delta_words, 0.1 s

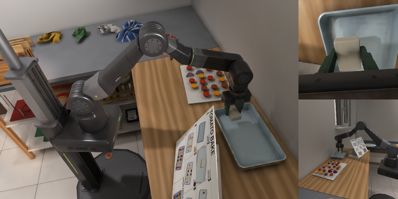R 281 840 709, -1 100 0, 99 1 14, 47. Base. Camera 938, -9 71 70, 99 13 0

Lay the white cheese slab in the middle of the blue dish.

R right 27 down 11 near 44 ccw 1 close 4 B500500500
